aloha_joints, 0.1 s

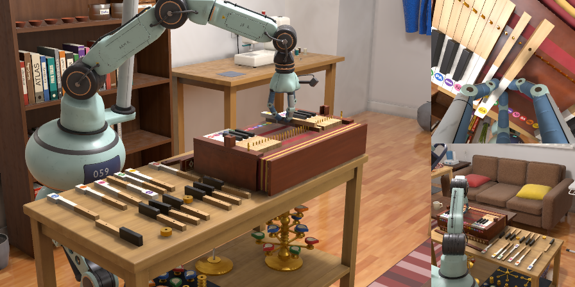R joints -37 39 62 -1 68 124, 480 391 132, -3 10 -99, 4 -99 -10, 17, tips 0 -15 148, 13 10 146, -14 9 147. Torso joints 162. Base. Camera 1543 -1056 602, -66 69 -30, 73 69 -1
[-0.643, 0.685, 1.087, -0.021, 1.182, 2.170, 0.12, 0.000, -0.015, 0.148, 0.013, 0.010, 0.146, -0.014, 0.009, 0.147, 0.162, 0.000, 0.000, 0.000]

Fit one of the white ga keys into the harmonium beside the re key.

[-0.642, 0.690, 1.095, -0.021, 1.169, 2.170, 0.02, 0.000, 0.004, 0.139, 0.013, -0.003, 0.143, -0.014, -0.003, 0.144, 0.162, 0.000, 0.000, 0.000]
